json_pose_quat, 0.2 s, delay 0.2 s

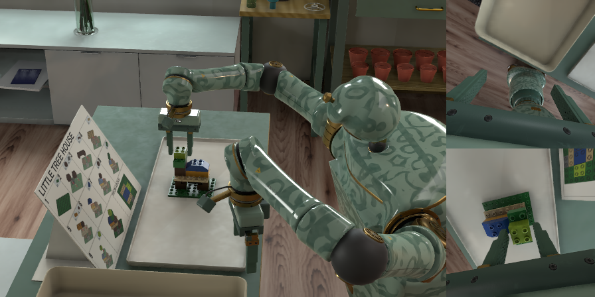R 514 -454 923, 0 0 -100, 96 -27 0, 42. L 462 164 1059, 0 0 -100, 0 -100 0, 110. Base. Camera 720 1307 2002, -16 -84 -52, -98 18 1
{"right": {"position": [0.514, -0.454, 0.923], "rotation": [0.001, -0.798, -0.603, -0.001], "gripper": 0.042}, "left": {"position": [0.462, 0.164, 1.059], "rotation": [0.000, 1.000, 0.000, 0.000], "gripper": 0.110}, "base": [0.000, 0.000, 0.000]}

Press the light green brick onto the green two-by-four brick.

{"right": {"position": [0.513, -0.454, 0.925], "gripper": 0.046}}
